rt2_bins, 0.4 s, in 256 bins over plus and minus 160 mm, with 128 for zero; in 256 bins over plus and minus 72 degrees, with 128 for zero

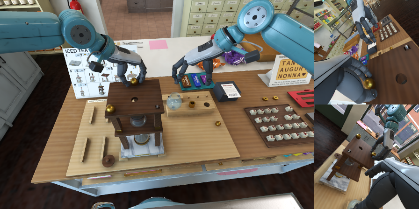R 466 -160 1122, 0 1 -100, 26 97 0, 90, tips 15 -7 124, 23 96 127, 7 100 125. L 502 38 1107, 1 -1 -100, -45 89 -1, 31, tips 15 -24 124, 24 -70 125, 6 -70 125. Base. Camera 119 -8 1438, 63 -6 -78, -10 -100 0

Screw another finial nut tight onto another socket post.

0 128 128 128 128 128 128 15 128 128 128 128 128 128 128 128 128 127 127 128 128 128 182 172 128 128 128 128 128 128 128 128 128 128 128 128
